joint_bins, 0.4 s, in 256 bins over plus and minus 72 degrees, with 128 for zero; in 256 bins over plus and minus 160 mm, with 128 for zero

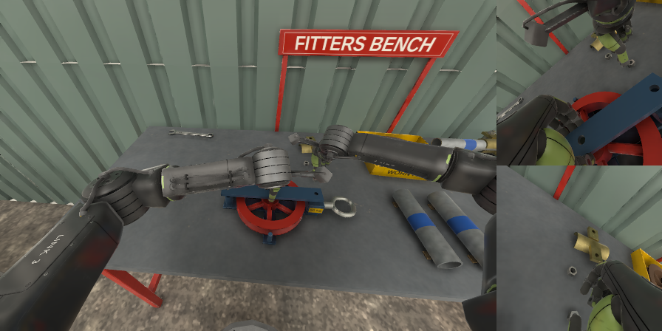R joints 90 56 -96 102 -128 73 -101, 553 -302 42, 0 1 -100, 91 -42 -1, 19, tips 17 23 107, 17 69 108, 6 44 75, -10 40 66, -21 39 59. L joints 79 1 -80 100 41 -95 78, 445 -123 80, 3 -1 -100, -97 22 -3, 38, tips 15 -22 124, 21 -75 125, 4 -74 126, -12 -74 122, -28 -71 109. Torso joints 379. Base. Head -7 42. Camera 107 -13 495, 74 -9 -67, -12 -99 0

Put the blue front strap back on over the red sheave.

128 128 128 128 128 128 128 46 128 129 128 128 128 127 128 128 127 127 128 128 128 129 129 126 128 126 128 125 130 129 62 128 128 128 128 128 128 128 128 128 128 128 128 128 128 128 128 128 128 128 128 128
